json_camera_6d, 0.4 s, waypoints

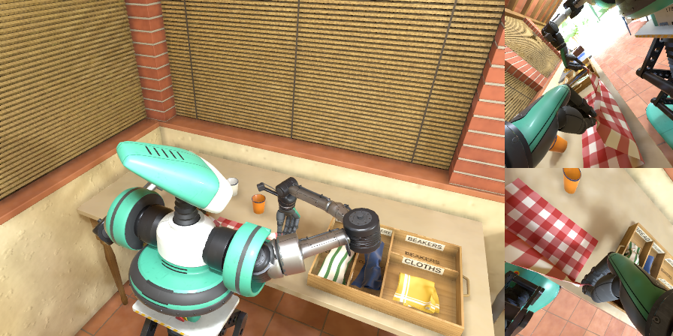R 105 251 1319, -21 97 10, 39 -1 92, 0, tips 13 38 125, 21 49 125, 4 50 126, -13 47 122, -28 49 109. L -199 177 1444, 28 87 40, -85 4 52, 0, tips 12 -37 125, 21 -48 125, 4 -48 125, -13 -47 121, -28 -49 110. Base. Camera 1915, -1 -84 -54
{"right": {"position": [0.105, 0.251, 1.319], "rotation": [-0.897, -0.237, 0.372, 0.386, -0.013, 0.922], "gripper": 0.000, "thumb": [0.013, 0.038, 0.125], "index": [0.021, 0.049, 0.125], "middle": [0.004, 0.050, 0.126], "ring": [-0.013, 0.047, 0.122], "little": [-0.028, 0.049, 0.109]}, "left": {"position": [-0.199, 0.177, 1.444], "rotation": [-0.437, 0.483, -0.759, -0.854, 0.040, 0.518], "gripper": 0.000, "thumb": [0.012, -0.037, 0.125], "index": [0.021, -0.048, 0.125], "middle": [0.004, -0.048, 0.125], "ring": [-0.013, -0.047, 0.121], "little": [-0.028, -0.049, 0.110]}, "base": [0.000, 0.000, 0.000]}

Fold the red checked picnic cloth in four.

{"right": {"position": [0.124, 0.236, 1.351], "rotation": [-0.897, -0.237, 0.372, 0.378, 0.021, 0.926], "gripper": 0.000, "thumb": [0.016, 0.048, 0.122], "index": [0.020, 0.043, 0.124], "middle": [0.004, 0.047, 0.124], "ring": [-0.013, 0.047, 0.122], "little": [-0.027, 0.050, 0.109]}, "left": {"position": [-0.183, 0.162, 1.476], "rotation": [-0.437, 0.483, -0.759, -0.861, 0.021, 0.509], "gripper": 0.000, "thumb": [0.016, -0.048, 0.122], "index": [0.020, -0.044, 0.123], "middle": [0.004, -0.046, 0.124], "ring": [-0.013, -0.047, 0.121], "little": [-0.028, -0.049, 0.110]}, "base": [0.000, 0.000, 0.000]}
